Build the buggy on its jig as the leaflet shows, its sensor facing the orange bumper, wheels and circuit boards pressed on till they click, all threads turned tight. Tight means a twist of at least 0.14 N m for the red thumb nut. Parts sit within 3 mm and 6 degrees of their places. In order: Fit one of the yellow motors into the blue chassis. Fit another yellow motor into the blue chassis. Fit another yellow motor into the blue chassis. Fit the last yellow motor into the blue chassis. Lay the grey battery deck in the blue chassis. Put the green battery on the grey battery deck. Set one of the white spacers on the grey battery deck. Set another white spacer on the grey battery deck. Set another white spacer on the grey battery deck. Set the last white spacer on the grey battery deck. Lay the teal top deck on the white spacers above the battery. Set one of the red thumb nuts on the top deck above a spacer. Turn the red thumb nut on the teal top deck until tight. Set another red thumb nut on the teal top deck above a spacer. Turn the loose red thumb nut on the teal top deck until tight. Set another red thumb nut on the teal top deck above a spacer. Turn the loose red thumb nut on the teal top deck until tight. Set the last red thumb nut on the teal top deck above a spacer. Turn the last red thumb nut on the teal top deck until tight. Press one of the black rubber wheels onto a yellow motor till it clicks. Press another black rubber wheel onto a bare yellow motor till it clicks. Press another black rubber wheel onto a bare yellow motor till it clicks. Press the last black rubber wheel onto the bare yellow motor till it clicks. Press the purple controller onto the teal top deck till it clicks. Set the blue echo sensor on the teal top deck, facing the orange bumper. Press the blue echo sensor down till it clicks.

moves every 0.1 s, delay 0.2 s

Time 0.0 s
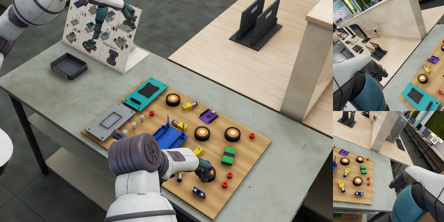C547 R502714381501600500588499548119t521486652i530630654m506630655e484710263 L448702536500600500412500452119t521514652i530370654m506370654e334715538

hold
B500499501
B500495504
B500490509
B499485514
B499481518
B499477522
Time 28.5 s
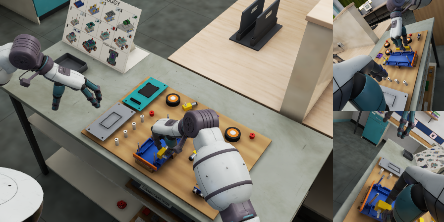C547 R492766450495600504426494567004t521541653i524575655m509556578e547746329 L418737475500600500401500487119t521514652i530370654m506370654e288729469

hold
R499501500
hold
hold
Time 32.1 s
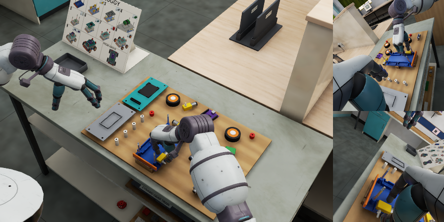C547 R491774450498600502427498568015t521534653i523583655m509555587e547749330 L418737475500600500401500487119t521514652i530370654m506370654e288729469

hold
R500498500m500500503
R500495500
R500490500t500497501i500503500m500500502
R500482500t500493501i499507500
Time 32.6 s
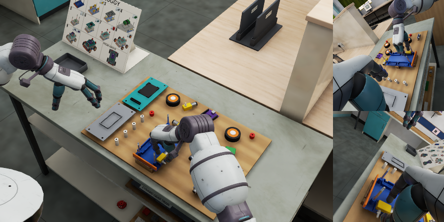C547 R491774450498600502427498568014t521534653i523582655m509555591e547749330 L418737475500600500401500487119t521514652i530370654m506370654e288729469

R500476500500501500500t500490500i499510500
R502474501500504499500t500489500i498511500
R505478502500508497500t500489500i499511500
R509485503500514495500t500488500i499511500e503481495
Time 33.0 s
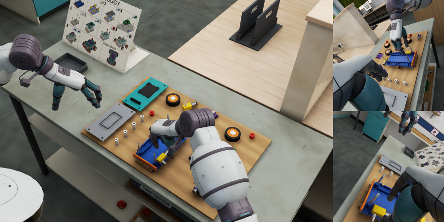C547 R492765450499600502429498570028t521525653i522592655m509555593e547745331 L418737475500600500401500487119t521514652i530370654m506370654e288729469

R513492504500520494500t500488500i500511500
R515496505500525492500
R516499506500528491500
R517500506501529490500
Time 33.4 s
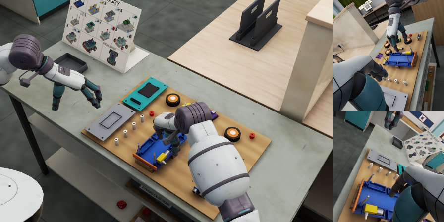C547 R496760452506600501446502584047t521512654i521604655m509555593e548739330 L418737475500600500401500487119t521514652i530370654m506370654e288729469

R518501506501529490500
R518501506501528490500e497484510
R518501507500528490500e496484514
R517500507500528490500e494485519
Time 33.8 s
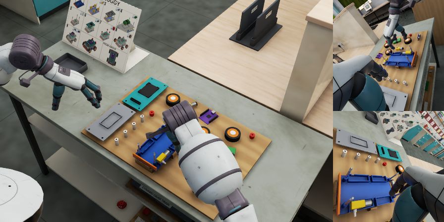C547 R505760454520598495490507599051t521510654i521606655m509555593e547732331 L418737475500600500401500487119t521514652i530370654m506370654e288729469

R517501507500529490500e492487524
R518501507500529489500e491488526
R518502507500528490500e489491529
R516502507500526490500e488491529
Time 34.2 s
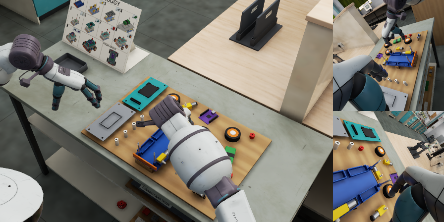C547 R513760457528595485532505594051t521509654i521606655m509555593e545726340 L418737475500600500401500487119t521514652i530370654m506370654e288729469

R514506506499523491500e489495526
R511512505499517493500e491499520
R508519503499511495500
R504525501500505497500
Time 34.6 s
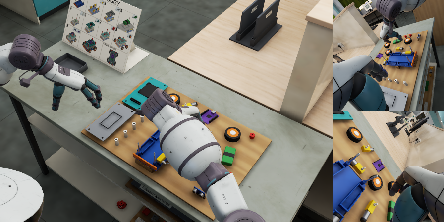C547 R519762459532592476560501580051t521509654i521606655m509555593e541724348 L418737475500600501401500487119t521514652i530370654m506370654e288729469

R501526500500502499500
R500520500
R500510500
R500505499
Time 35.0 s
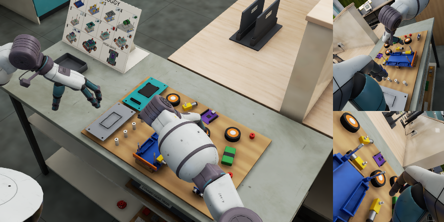C547 R520771459532591473565499576051t521509654i521606655m509555593e540728351 L418737475500600500401500487119t521514652i530370654m506370654e288729469

hold
hold
hold
R500506501500501500500
R500512501
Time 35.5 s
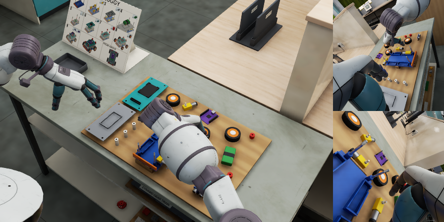C547 R520773459533591473565499576051t521509654i521606655m509555593e540730351 L418737475500600500401500487119t521514652i530370654m506370654e288729469

R500517501500501499500e499505503
R500517500e500504501
R500515500500500500500
R500511500
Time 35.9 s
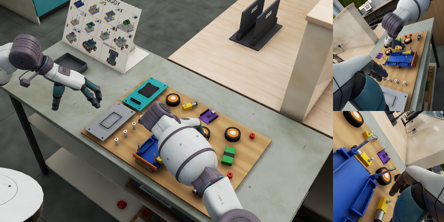C547 R521778459533590473566498575051t521509654i521606655m509555593e540732352 L418737475500600500401500487119t521514652i530370654m506370654e288729469

R500506500
hold
hold
Rt501503500i500498500
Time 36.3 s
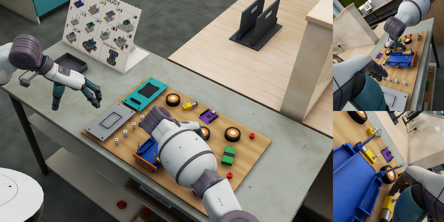C547 R520782459533591473566499575051t521510653i521606655m509555593e540734352 L418737475500600500401500487119t521514652i530370654m506370654e288729469

Rt501505500i500497500
hold
Ri500497500
Rt501504500i500496500
hold
Rt501504500i500496500
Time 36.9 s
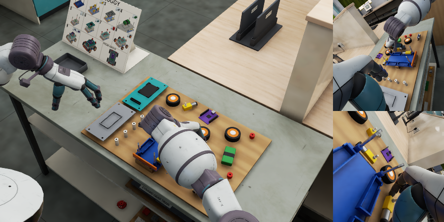C547 R520782459532591473566499575047t521512653i521603655m509555593e540734352 L418737475500600500401500487119t521514652i530370654m506370654e288729469

Rt501504500i500495500
Rt501505500
Ri500495500
Rt501500500i500499500
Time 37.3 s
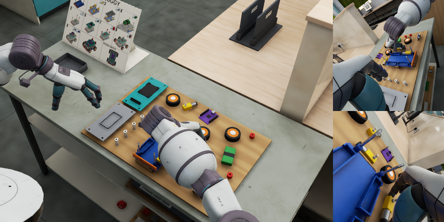C547 R520782459532591473566499575043t521514653i521599655m509555593e540734352 L418737475500600500401500487119t521514652i530370654m506370654e288729469

Rt501505500i501495499m500499499
Rt501511499i501490498m500499496
Rt502515499i502486498
Rm500500496
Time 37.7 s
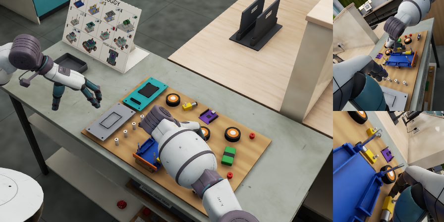C547 R520782459532591473566499575040t521515653i522596655m509554592e540734352 L418737475500600500401500487119t521514652i530370654m506370654e288729469

Rt501516498i501486498m500500496
Rm500500496
Rm500500496
Rt502516499m500500496
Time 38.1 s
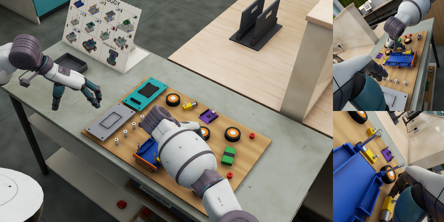C547 R520782459532591473566499575038t521516653i521594654m509554586e540734352 L418737475500600500401500487119t521514652i530370654m506370654e288729469

hold
Rm500500496
hold
R500499500
